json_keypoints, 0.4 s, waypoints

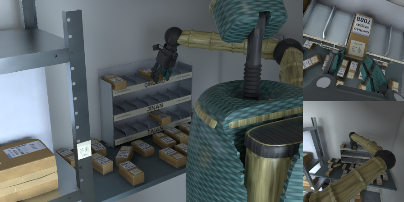R 923 -169 326, 45 8 -89, 18 -98 0, 53. Base. Camera -758 664 910, 85 -40 -35, -43 -90 -1
{"arm": {"points": [869.9, -178.8, 432.8, 916.7, -132.9, 325.9, 930.1, -204.8, 325.9]}, "base": [0.0, 0.0, 0.000]}

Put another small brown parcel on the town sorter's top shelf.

{"arm": {"points": [880.4, -177.1, 430.7, 929.1, -136.0, 324.2, 940.6, -198.2, 324.2]}, "base": [0.1, 0.0, 0.000]}
